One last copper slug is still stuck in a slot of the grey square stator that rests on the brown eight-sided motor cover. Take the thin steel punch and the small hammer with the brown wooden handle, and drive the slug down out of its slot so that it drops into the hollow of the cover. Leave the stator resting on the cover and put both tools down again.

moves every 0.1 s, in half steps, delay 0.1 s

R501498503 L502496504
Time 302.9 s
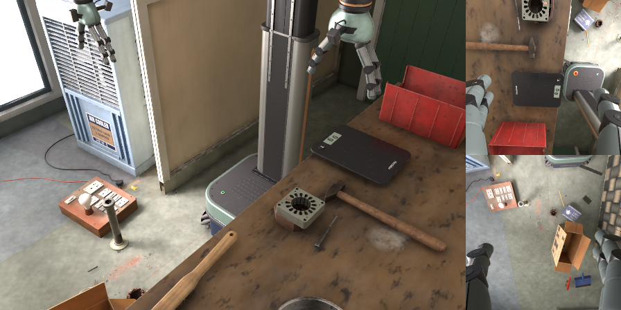C539 R395633539500600500575500434126t500425646i512574647m488574647e447591598 L555607448500600500425500566126t500575645i512426647m488426647e617522490

hold
hold
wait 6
L503496502e506512506
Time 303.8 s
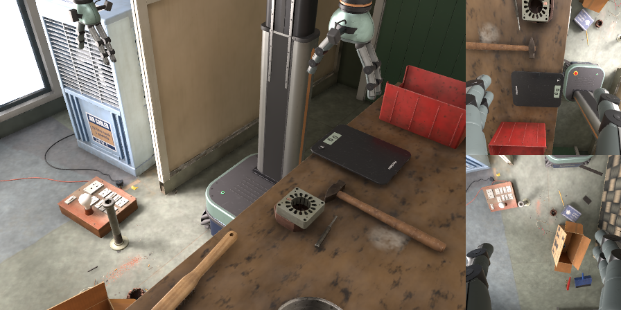C539 R395633539500600500575500434126t500425646i512574647m488574647e447591597 L555607448500600500425500566126t500575645i512426647m488426647e617522490

L504498486500500504500e511568519
L506502468499498509500e510598521
L507506441496496514500
L510508418493494515500
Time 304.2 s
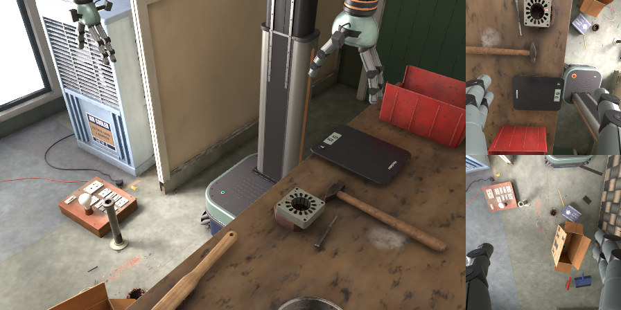C539 R395633539500600500575500434126t500425646i512574647m488574647e447591597 L556608441494600499424496565126t500575645i512426647m488426647e618537493

L504516405490492512500
L498522404487492509500
R498500503 L492520402484490506500
L491514404482490503500
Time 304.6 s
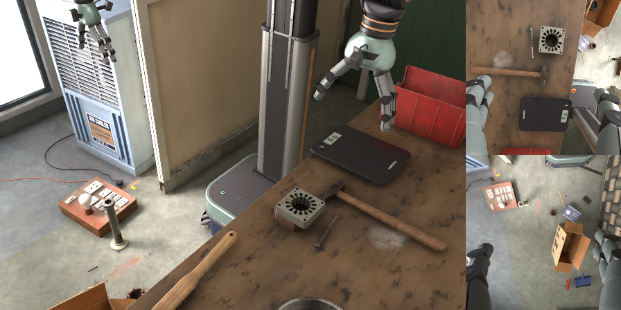C539 R395633539500600500575500434126t500425646i512574647m488574647e447591597 L556612423487599493422494562126t500575645i512426647m488426647e610555493

L492510402480490501500
L494510401479490499500
L497514412482492498500
L497518427483492496500
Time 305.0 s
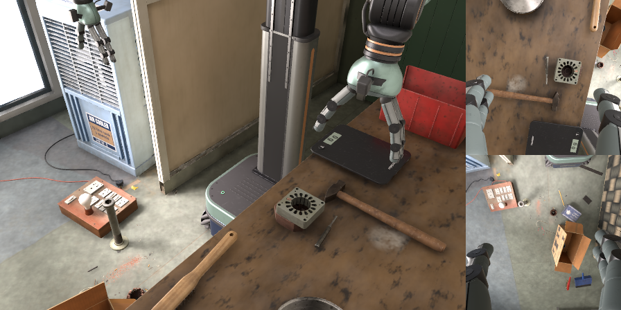C539 R395633539500600500575500434126t500425646i512574647m488574647e447591598 L554615400487597480418501557126t500575645i512426647m488426647e589566487

L496516443485494497500
L495512459488496497500
L497506479492498497500
hold
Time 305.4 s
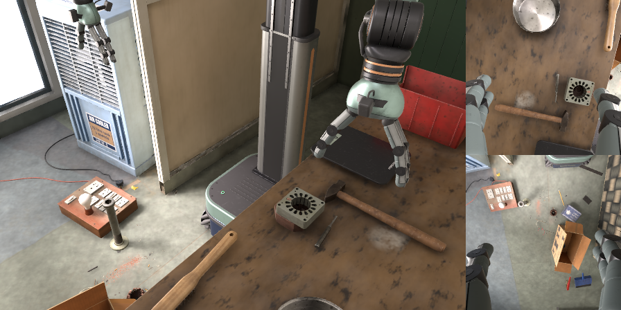C539 R395633539500600500575500434126t500425646i512574647m488574647e447591598 L553619391489596473416506554126t500575645i512426647m488426647e582566484

hold
hold
hold
hold
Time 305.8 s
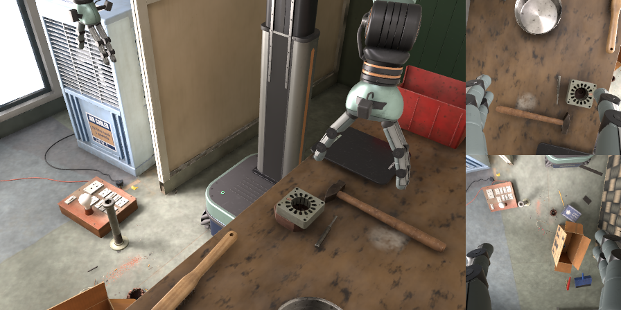C539 R395633539500600500575500434126t500425646i512574647m488574647e447591598 L553619391490595472416507554126t500575645i512426647m488426647e580566484

L501494506
hold
L501494506
hold
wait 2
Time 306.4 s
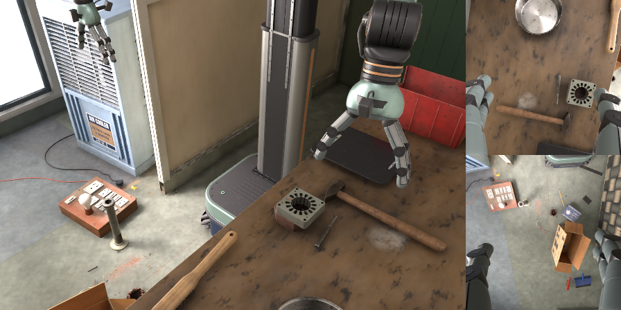C539 R395633539500600500575500434126t500425646i512574647m488574647e447591597 L553618391490595472416507554126t500575645i512426647m488426647e581566484

R500502504 L501500503
R500512504e498510499 L500510504e496512500
R501526503e498526499 L500524504e496528500
R501540503e498540496 L500538504e496542500
R499550502e498544499 L501548503e496548500
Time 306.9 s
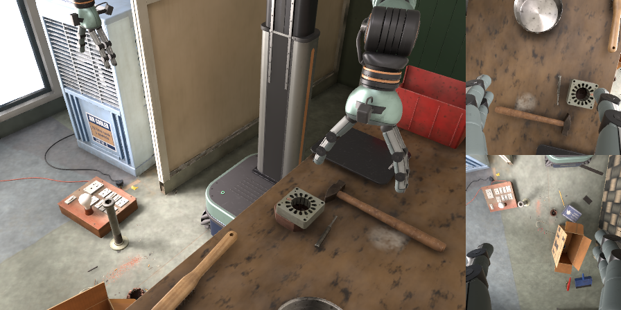C539 R395638539500600500575500434126t500425646i512574647m488574647e447596598 L553623391490595472416507554126t500575645i512426647m488426647e581571484

R499556502e498546499 L501554503e493548500
R501550503e498544499 L500548504e496546500
R501544503e498544499 L500542504e496544500
R501538503e498542499 L501538503e497544498
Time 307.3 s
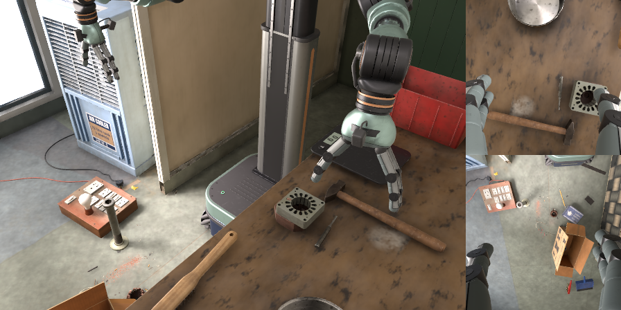C539 R395649539500600500575500434126t500425646i512574647m488574647e447606598 L553634391490595472416507554126t500575645i512426647m488426647e581580485

R501544503e498544499 L501544503e496546500
R501544503e498544499 L501540503e496544500
R501544503e498542499 L500542504e496544500
R501540503e498542499 L501538503e497542498
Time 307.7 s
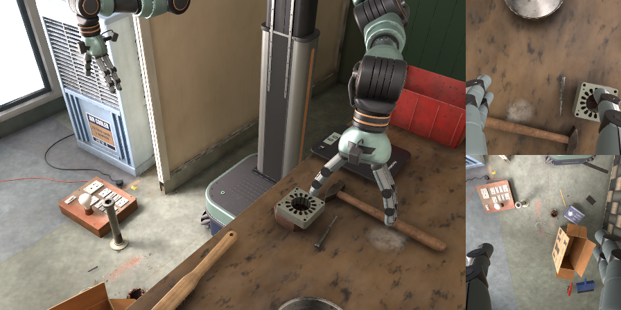C539 R395659539500600500575500434126t500425646i512574647m488574647e447615598 L553644391490595472416507554126t500575645i512426647m488426647e581590485

R500542504e497542498 L500540504e496544500
R498542503e497542498 L501538503e497544498
R499542502e497544498 L500540504e497546498
R499530502e496544495 L499530502e499544497
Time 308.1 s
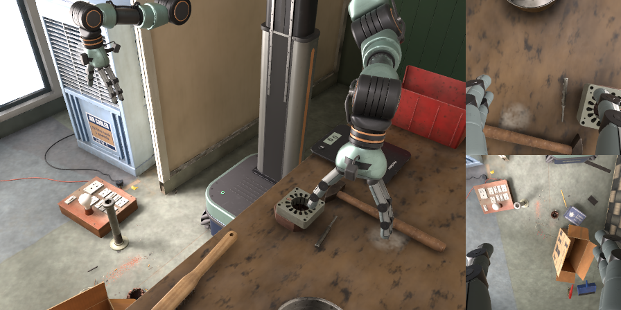C539 R395668539500600500575500434126t500425646i512574647m488574647e447624598 L553653391490595472416507554126t500575645i512426647m488426647e581599485

R501516503e498528496 L501516503e499528497
hold
L500496504
hold
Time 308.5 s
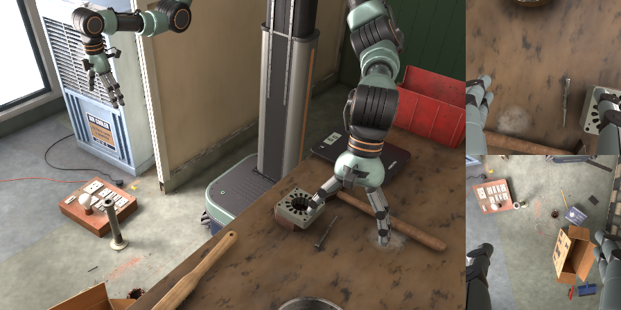C539 R395670539500600500575500434126t500425646i512574647m488574647e447628597 L553655391490595472416507554126t500575645i512426647m488426647e581603484

hold
hold
L508506503
L517514504
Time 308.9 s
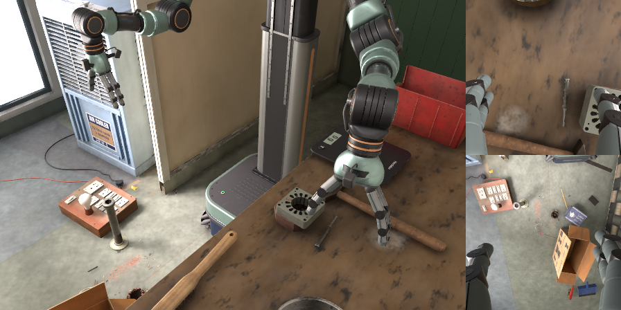C539 R395670539500600500575500434126t500425646i512574647m488574647e447628598 L553655391490595472416507554126t500575645i512426647m488426647e581602484

L521526504
L519538503
L511546505
L504550505
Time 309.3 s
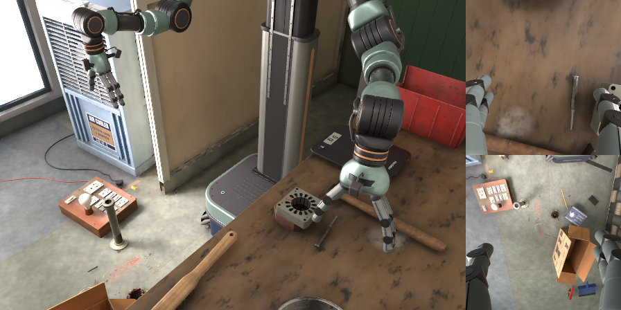C539 R395670539500600500575500434126t500425646i512574647m488574647e447628598 L557663391489596472416506554126t500575645i512426647m488426647e581604485

L501544503497500501500
L499538502
L500532504
L500520504
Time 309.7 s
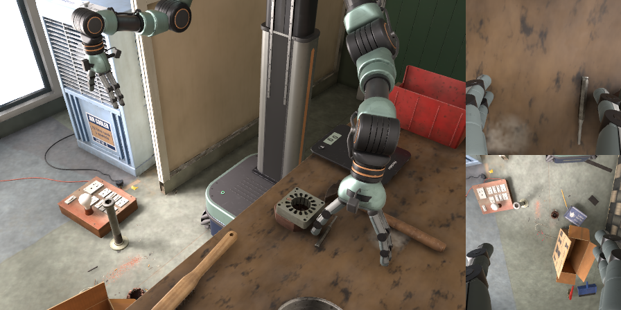C539 R395670539500600500575500434126t500425646i512574647m488574647e447628598 L557672391489595471416507554126t500575645i512426647m488426647e579605486

L507508500500498500500
L513500499500492500500
L519498500500486500500
L522496502500480500500
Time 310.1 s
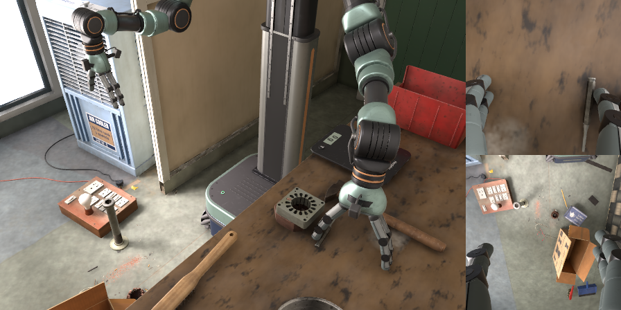C539 R395670539500600500575500434126t500425646i512574647m488574647e447628598 L559673390490595471413506550126t500575645i512426647m488426647e578605485

L526496505500476500500
L527496506500476500500
L525498509500476500500
L524496511498476499500
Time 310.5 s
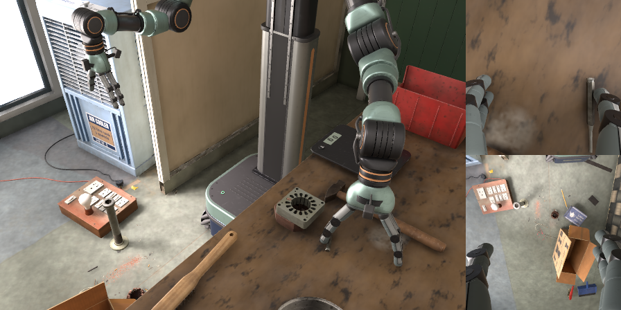C539 R395670539500600500575500434126t500425646i512574647m488574647e447628598 L565673391495595470406506534126t500575645i512426647m488426647e581605486

L523498512498478499500
L520496513500480500500
L516496512500484500500
L512498510500490500500
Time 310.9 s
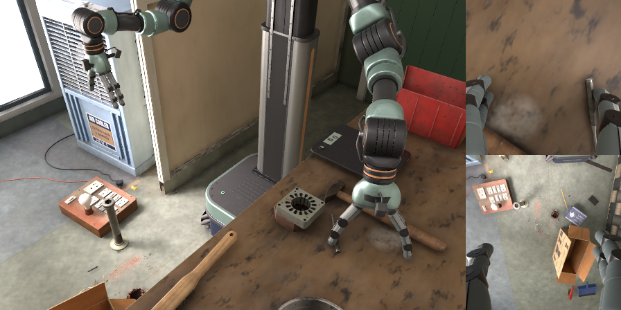C539 R395670539500600500575500434126t500425646i512574647m488574647e447628598 L569673393500595469402506521126t500575645i512426647m488426647e585606488

L507498507500494500500
hold
hold
hold
L496480502t500491500i500509500m500509500
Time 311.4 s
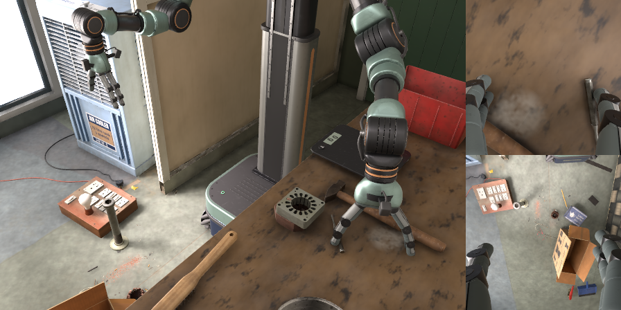C539 R395670539500600500575500434126t500425646i512574647m488574647e447628598 L570673393501595470402506518126t500575645i512426647m488426647e586606489

L493460503t500488500i500512500m500512500
L486436503501502498500t500489500i500511500m500511500
L476426504506506499500t500491499i500511499m500511499
L461420498509514497500t500493500i500511500m500511500
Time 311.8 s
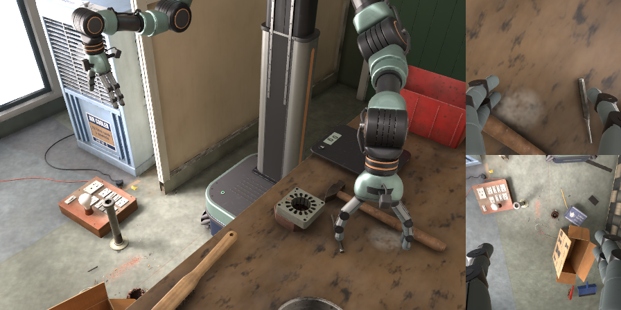C539 R395670539500600500575500434126t500425646i512574647m488574647e447628598 L568665393501595470402507519108t500563646i512438647m488438647e587604488

L450428496514520497500t500494500i500511500m500511500
L447440494515520495500t500494500i500512500m500512500
L453454496515518495500t500493500i500512497m500512497
L464462496511514498500t500493500i500512493m500512493
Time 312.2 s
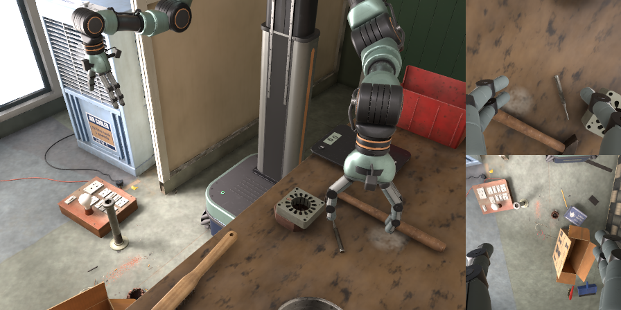C539 R395670539500600500575500434126t500425646i512574647m488574647e447628598 L560653392500598478405507530090t500557646i512450647m488450647e579601483

L477472499507512497500t500492500i500513487m500513487
L489484502504506498500t500491498i500512486m500512486
L495492504t500491494i500511490m500511490
Lt500491491i500510495m500510495
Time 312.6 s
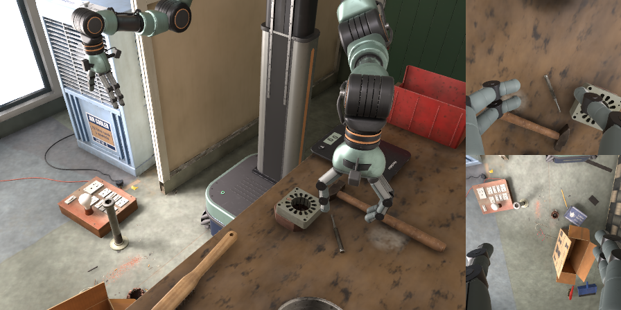C539 R395670539500600500575500434126t500425646i512574647m488574647e447628598 L554648391501599484408507538060t500546645i512468633m488468633e571596479

Lt500490488i500510499m500510499
Lt500488489i500505500m500505500
Lt500490492i500505500m500505500
Lt500492496i500504500m500504500
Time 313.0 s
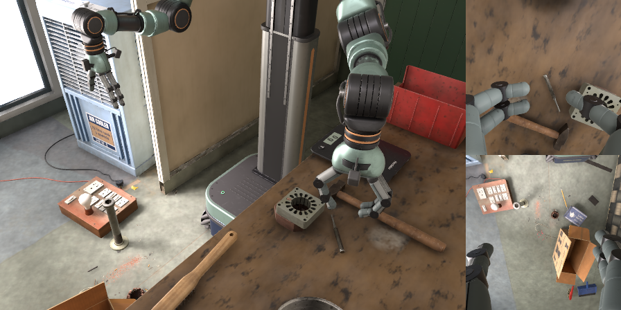C539 R395670539500600500575500434126t500425646i512574647m488574647e447628598 L554648391501599484408507538037t500532632i512478631m488478631e571596479

R501508503e498506499 L500506504t500494499i500503500m500503500e497508501
R501524503e498522499 L500522504t500495500e497522501
R501540503e498536499 L500538504e496538500
R499550502e498542499 L501550503t500495499i500503499m500503499e496544500
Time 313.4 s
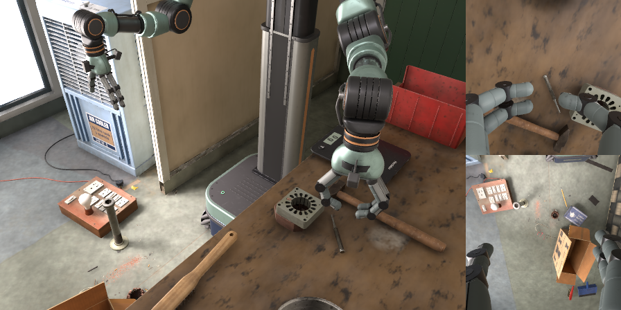C539 R395673539500600500575500434126t500425646i512574647m488574647e447632598 L554651392500599484408507538027t500525629i512481630m488481630e571601479

R499552502e498544499 L501550503t500497500i500501500m500501500e496544500
R501548503e498544499 L501546503t500497499i500503499m500503499e496544500
R501540503e498542499 L501538503t500493497i500505498m500505498e497542498
R501540503e498542499 L501540506t500499500i500499500m500499500e497542498
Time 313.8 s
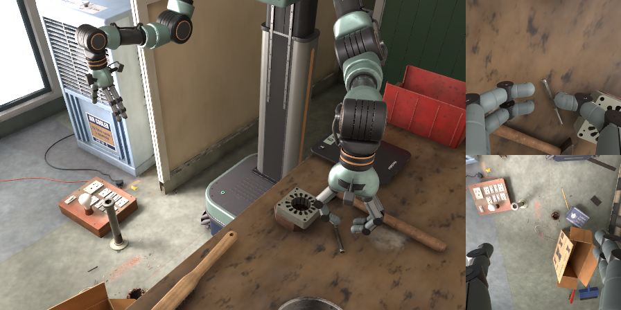C539 R395683539500600500575500434126t500425646i512574647m488574647e447639598 L554661391500599484408507538022t500521629i512482630m488482630e571608479

R501534503e498540496 L501532506t500500501e498540499
R501520503e498532496 L501518503e499530497
Li500498501m500498501
R499498502
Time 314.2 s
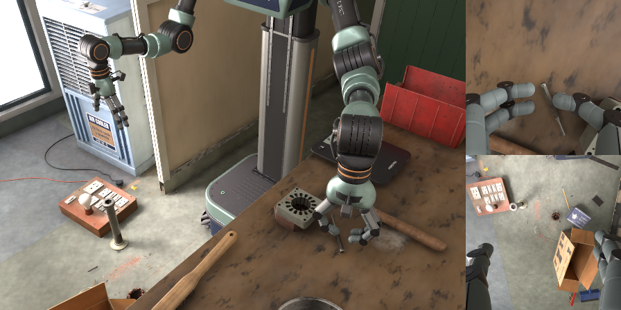C539 R395690539500600500575500434126t500425646i512574647m488574647e447648598 L554668392501599484408507538020t500520629i512482630m488482630e571616479

hold
hold
L500500504
L500510504
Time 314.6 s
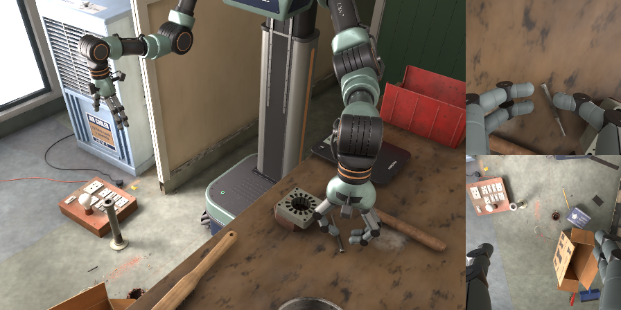C539 R395690539500600500575500434126t500425646i512574647m488574647e447648598 L554668391501599484408507538021t500520629i512481630m488481630e571616479

L500522504
L500532504
L500536504
L501532503
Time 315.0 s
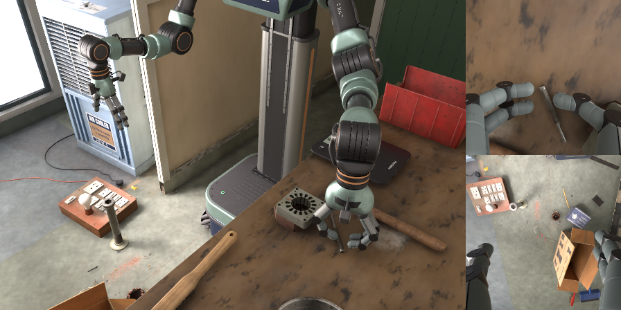C539 R395690539500600500575500434126t500425646i512574647m488574647e447648598 L554673392500599484408507538021t500520629i512481630m488481630e570617479

L501522503
L500510504
L500502504
hold
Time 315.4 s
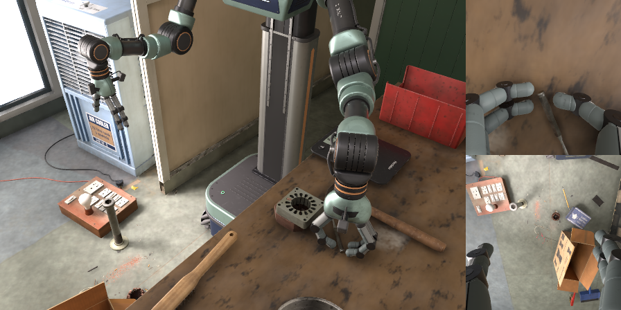C539 R395690539500600500575500434126t500425646i512574647m488574647e447648598 L554678392501599484408507538021t500520629i512481630m488481630e569618479

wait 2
L501498503
hold
L500500504
L500500504
hold
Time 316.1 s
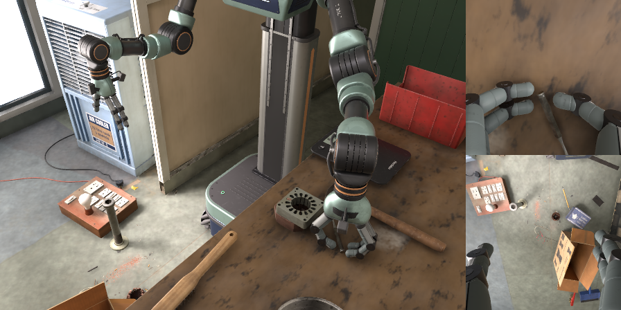C539 R395690539500600500575500434126t500425646i512574647m488574647e447648598 L554678392501599484408507538021t500520629i512481630m488481630e569618479

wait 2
Lt500494500i500505500m500505500
hold
Li500505500m500505500
Lt500497500i500505500m500505500
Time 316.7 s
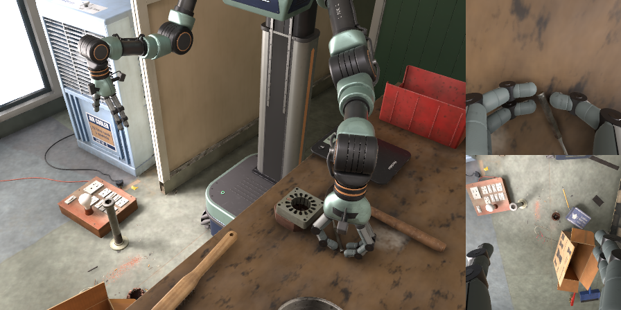C539 R395690539500600500575500434126t500425646i512574647m488574647e447648598 L554678392501599484408507538012t500515629i512486630m488486630e569618479

Lt500498500i500505500m500505500
Lt500497500i500505500m500505500
Lt500497500i500505500m500505500
Lt500496500i500505500m500505500
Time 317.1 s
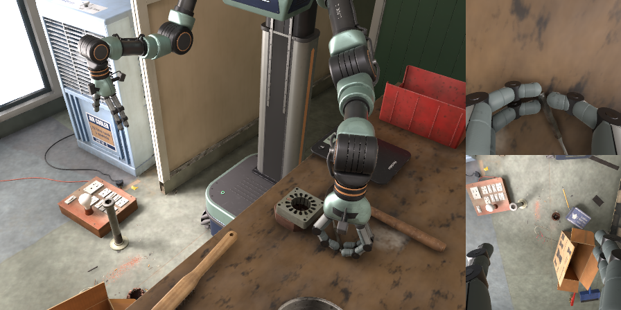C539 R395690539500600500575500434126t500425646i512574647m488574647e447648598 L554678392501599484408507538005t500512629i512490631m488490631e569618479

Lt500496500i500505500m500505500
Lt500500499i500500499m500501499
L501498503t500500498i500499499
L501500503m500501498
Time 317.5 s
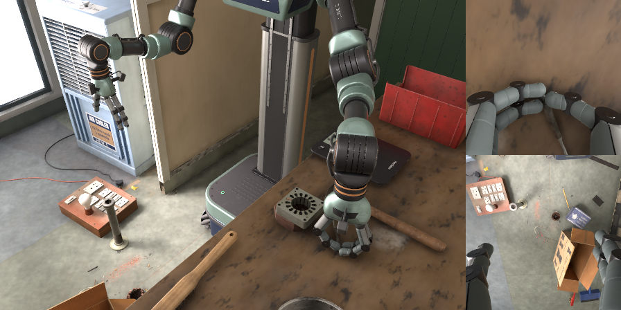C539 R395690539500600500575500434126t500425646i512574647m488574647e447648598 L554678392501599484408507538001t500511630i512494630m488492631e569618479

Lt500497499i500502500m500503499
hold
L501500503
hold
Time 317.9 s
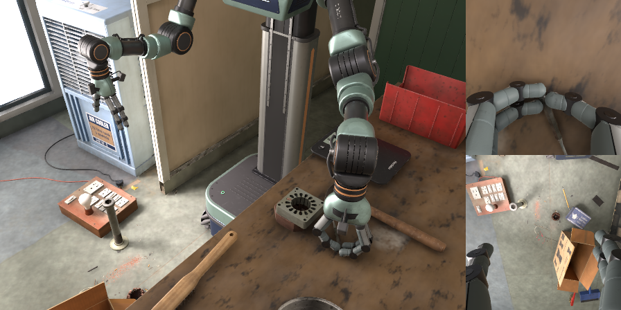C539 R395690539500600500575500434126t500425646i512574647m488574647e447648598 L554678391501599484408507538000t500511630i512495630m488492631e569618479

hold
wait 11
R501494503 L500496504
R501482503e498484499 L500484504e496482500
R501466503e498464499 L501466503e494464498
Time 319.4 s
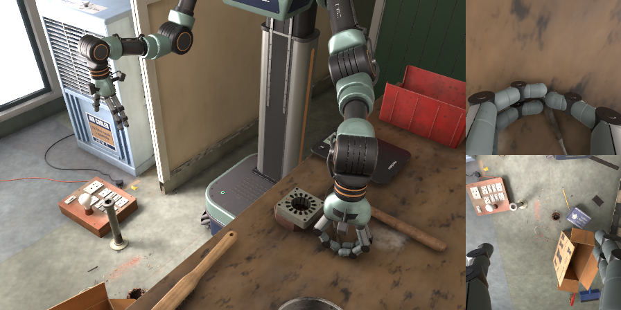C539 R395689539500600500575500434126t500425646i512574647m488574647e447647598 L554678392501599484408507538000t500510630i512495630m488492631e569617479

R499452502e498452499 L501448503e495450497
R501442503e498450496 L500438504e498450499
R501446503e498452496 L500444504e497452498
R501450503e498454496 L501448503e497452498
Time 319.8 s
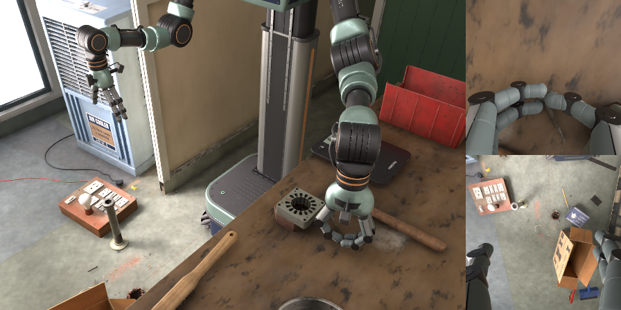C539 R395679539500600500575500434126t500425646i512574647m488574647e446637597 L554668391501599484408507538000t500510630i512495630m488492631e569607479

R501456503e498456499 L501454503e495454497
R499458502e498456499 L500456504e496456500
R499462502e498456499 L500458504e494456498
R501470503e500458500 L500468504e491456499
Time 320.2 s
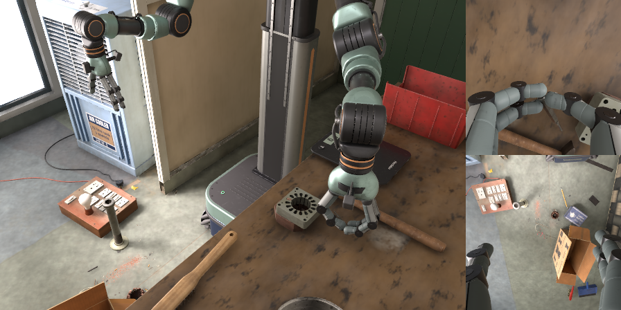C539 R395670539500600500575500434126t500425646i512574647m488574647e446629597 L554659391501599484408507538000t500510630i512495630m488492631e569599479

L500482504
hold
hold
hold
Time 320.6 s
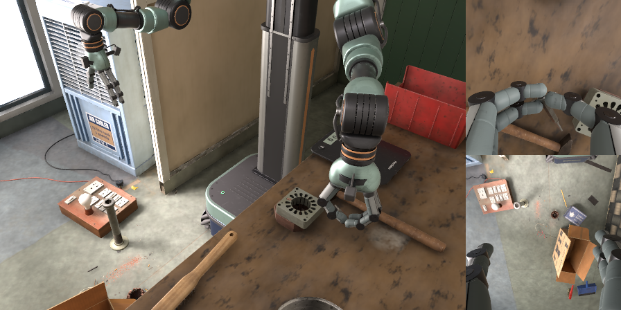C539 R395668539500600500575500434126t500425646i512574647m488574647e447626598 L554657392501599484408507538000t500510630i512495630m488492631e569596479

hold
L504494505499494502500
L508496505499486502500
L513498506500476504500
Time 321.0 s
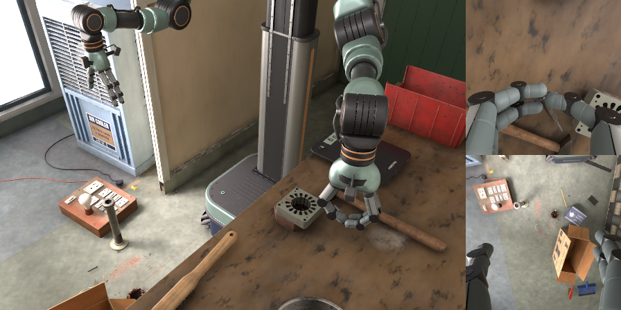C539 R395668539500600500575500434126t500425646i512574647m488574647e447626597 L554657391500599484407506536000t500510630i512495630m488492631e569596480

L513498506498470506500
L516498505498466506500
L516498505498466506500
L517498506498464506500
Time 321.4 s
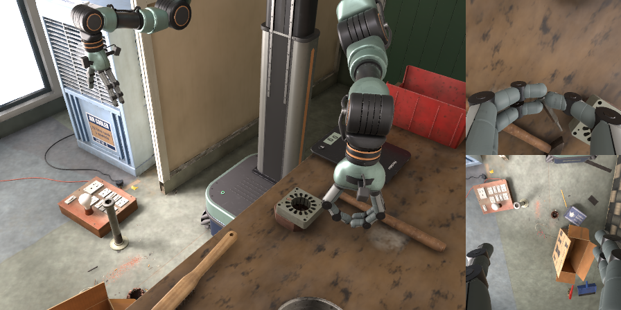C539 R395668539500600500575500434126t500425646i512574647m488574647e447626597 L556657392500599483402503519000t500510630i512495630m488492631e572597480

L516500508498466506500
L515500507498466506500
L516498505497466508500
L516498505498466506500
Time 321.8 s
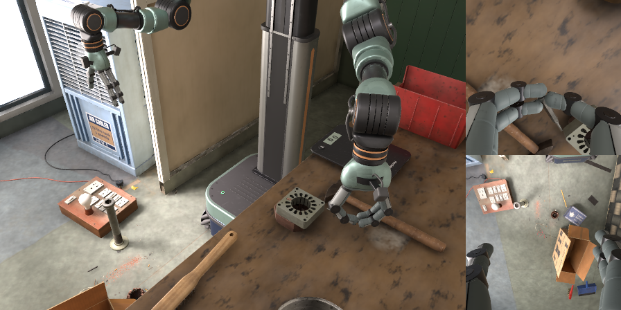C539 R395668539500600500575500434126t500425646i512574647m488574647e447626597 L560658392500598482400498491000t500510630i512495630m488492631e576598482

L517500506498466506500
L513498506498470506500
L510498506498476503500
L501494510499486502500
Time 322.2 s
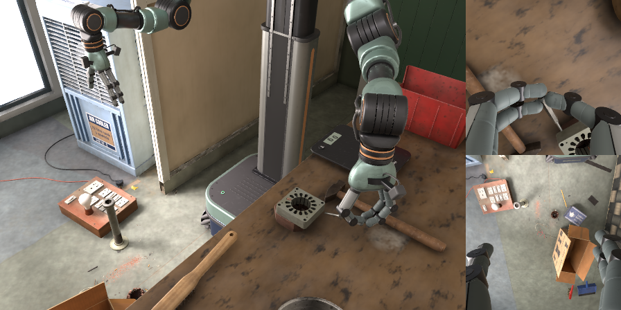C539 R395668539500600500575500434126t500425646i512574647m488574647e447626597 L563658393500598481405494469000t500510630i512495630m488492631e579598483

L489490517
L483480522504498500500
L479468525507500500500
L479462522512500500500
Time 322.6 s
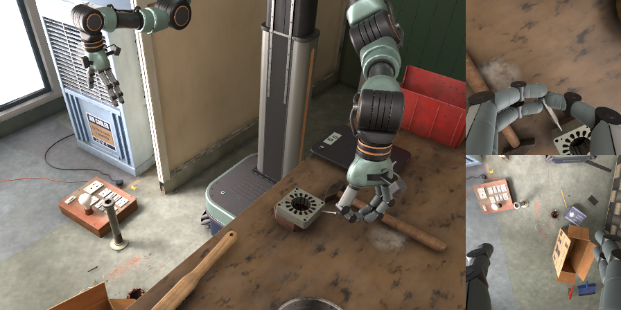C539 R395668539500600500575500434126t500425646i512574647m488574647e447626597 L561656396500598483407494464000t500510630i512495630m488492631e580599484

L474464522514500500500m500504497
L472466522516500501500
L469470523514500500500
L468472524514500500500
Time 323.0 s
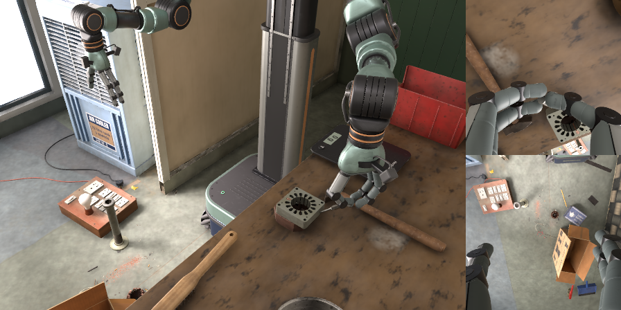C539 R395668539500600500575500434126t500425646i512574647m488574647e447626597 L557650399500600491407497464000t500510630i512495630m488492632e577598482

L467476526513500501500
L469480525509500501500
L471486527
L475490524
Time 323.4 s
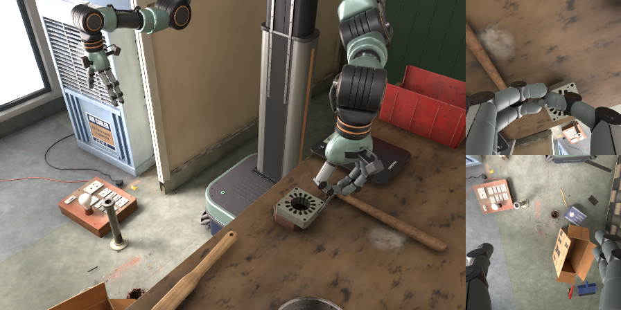C539 R395668539500600500575500434126t500425646i512574647m488574647e447626597 L549646404500600500407500464000t500511630i512495630m488491632e572598481

L483492520
L494492510
L502490501
L506482499
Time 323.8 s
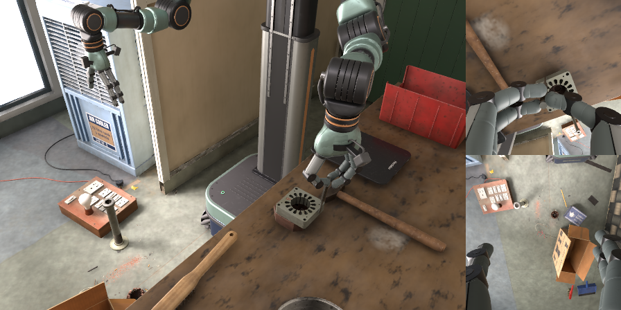C539 R395668539500600500575500434126t500425646i512574647m488574647e447626597 L546645407500600500407500464000t500511630i512495630m488491632e572599482

L506476499
L503474502
L501476503
L500482504
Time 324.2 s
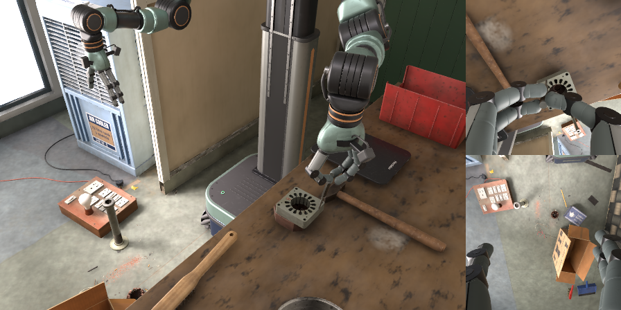C539 R395668539500600500575500434126t500425646i512574647m488574647e447626597 L547641406500600500407500464000t500511630i512495630m488491631e572597481

L501486503
hold
L501494503
hold
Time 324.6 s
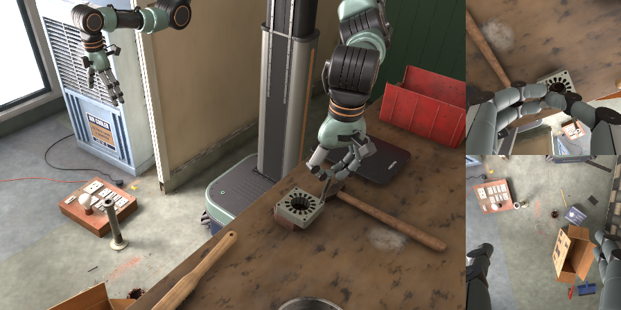C539 R395668539500600500575500434126t500425646i512574647m488574647e447626597 L547639406500600500407500464000t500511630i512495630m488491631e572597480

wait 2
L489496510
L479496515498500499500
L466496523497500498500
L458496528496500495500
